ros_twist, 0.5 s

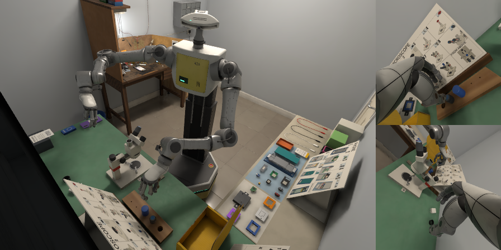R 648 -341 250, 34 -6 -94, 41 91 9, 70, tips 12 8 134, 26 94 136, 6 94 136, -11 43 71. L 796 161 153, 27 11 -96, -94 24 -24, 40, tips 14 -23 134, 26 -79 136, 7 -79 135, -11 -44 71. Base. Camera 1194 499 956, -71 -33 -62, -47 88 7

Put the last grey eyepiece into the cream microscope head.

right_twist: {linear: {x: 0.000, y: 0.000, z: 0.000}, angular: {x: 0.00, y: 0.00, z: 0.00}}
right_gripper: {position: 0.069}
right_thumb: {thumb_x: 0.000, thumb_y: 0.000, thumb_z: 0.000}
right_index: {index_x: 0.000, index_y: 0.000, index_z: 0.000}
right_middle: {middle_x: 0.000, middle_y: 0.000, middle_z: 0.000}
right_ring: {ring_x: 0.000, ring_y: 0.000, ring_z: 0.000}
left_twist: {linear: {x: 0.079, y: 0.069, z: -0.115}, angular: {x: 0.15, y: 0.09, z: 0.00}}
left_gripper: {position: 0.040}
left_thumb: {thumb_x: 0.000, thumb_y: 0.000, thumb_z: 0.000}
left_index: {index_x: 0.000, index_y: 0.000, index_z: 0.000}
left_middle: {middle_x: 0.000, middle_y: 0.000, middle_z: 0.000}
left_ring: {ring_x: 0.000, ring_y: 0.000, ring_z: 0.000}
cmd_vel: {linear: {x: 0.000, y: 0.000}, angular: {z: 0.000}}
